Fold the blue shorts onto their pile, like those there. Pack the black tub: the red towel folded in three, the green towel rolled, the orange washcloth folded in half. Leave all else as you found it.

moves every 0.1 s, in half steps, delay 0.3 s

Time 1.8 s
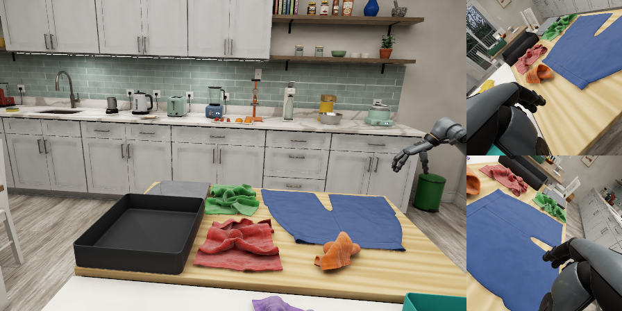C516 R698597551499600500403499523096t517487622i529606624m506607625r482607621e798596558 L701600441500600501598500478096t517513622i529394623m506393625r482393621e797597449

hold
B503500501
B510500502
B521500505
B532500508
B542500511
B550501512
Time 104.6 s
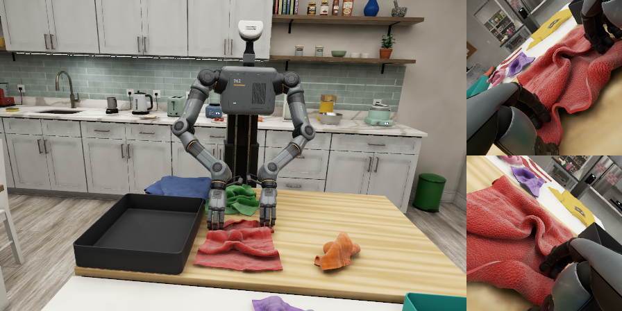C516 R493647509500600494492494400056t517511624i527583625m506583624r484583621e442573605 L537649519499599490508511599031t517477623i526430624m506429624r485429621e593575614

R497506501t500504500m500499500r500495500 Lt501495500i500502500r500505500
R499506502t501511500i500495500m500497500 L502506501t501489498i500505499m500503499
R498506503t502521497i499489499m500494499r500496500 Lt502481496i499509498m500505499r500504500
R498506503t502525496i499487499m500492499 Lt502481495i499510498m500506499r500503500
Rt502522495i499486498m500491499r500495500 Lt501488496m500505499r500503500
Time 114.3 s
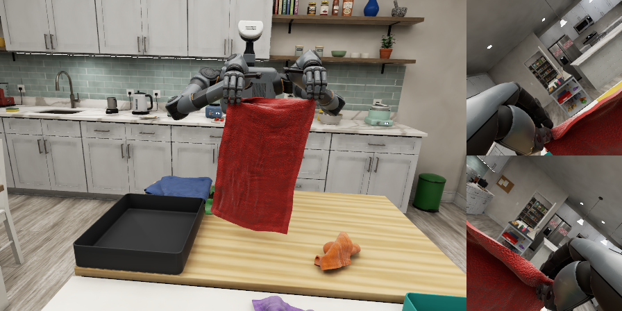C516 R505523491496587450493450413004t517544620i525564625m506564625r487557622e442542576 L564519487495587450507550586000t517454621i524443624m506443624r487448621e618534593

hold
hold
hold
hold
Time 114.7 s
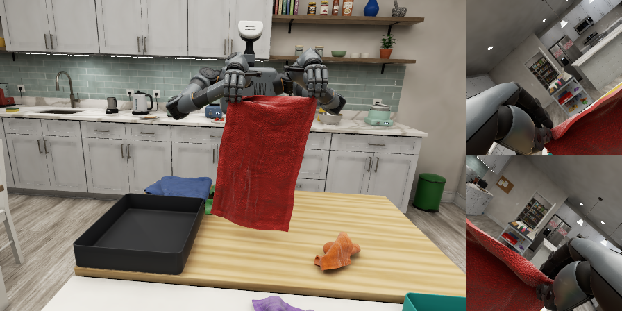C516 R505523491497587450493450413004t517544620i525564625m506564625r487557622e442542576 L564518487496586450507551586000t517454621i524443624m506443624r487448621e619534593

hold
hold
hold
hold
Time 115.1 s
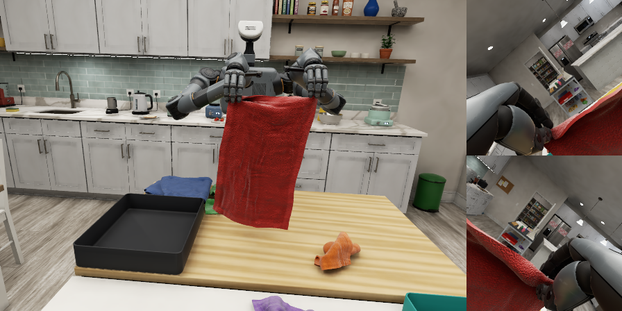C516 R505523492497587450493450414004t517544620i525564625m506564625r487557622e442542576 L564519487496586450507550586000t517454621i524443624m506443624r487448621e619534593

hold
hold
hold
hold
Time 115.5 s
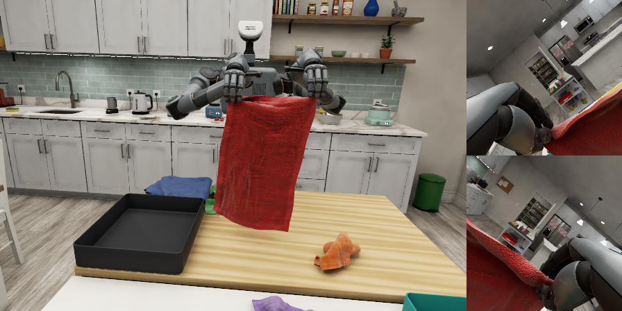C516 R505523492497587450493450413004t517544620i525564625m506564625r487557622e442542576 L564519487496586450507550586000t517454621i524443624m506443624r487448621e619534593

hold
hold
hold
hold
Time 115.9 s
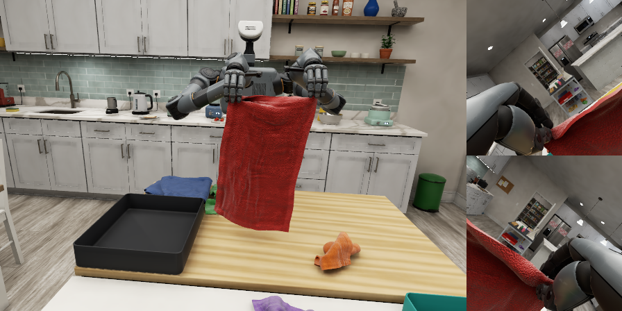C516 R505523492497587450493450413004t517544620i525564625m506564625r487557622e442542576 L564519487496586450507550586000t517454621i524443624m506443624r487448621e619534593

hold
hold
hold
hold
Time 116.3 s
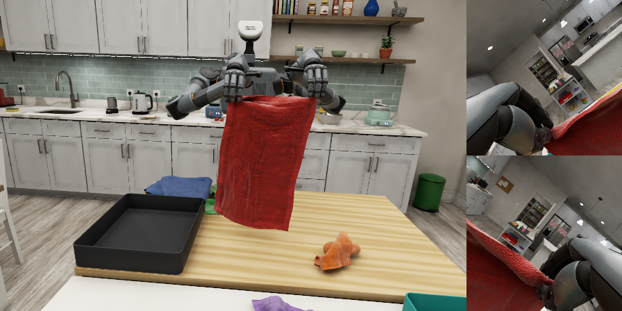C516 R505523492497587450493450413004t517544620i525564625m506564625r487557622e442542576 L564519487496586450507550586000t517454621i524443624m506443624r487448621e619534593

hold
hold
hold
hold
